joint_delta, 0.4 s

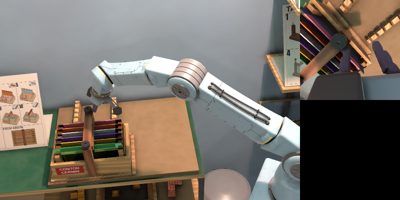R joints -4 57 -10 57 -1 51 -21, 807 2 196, 38 1 -92, 2 -100 0, 44. Torso joints 589. Base. Camera 39 873 1218, 39 -64 -66, -88 -47 -7

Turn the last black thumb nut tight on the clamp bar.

R480534491426484548515500 B500500500
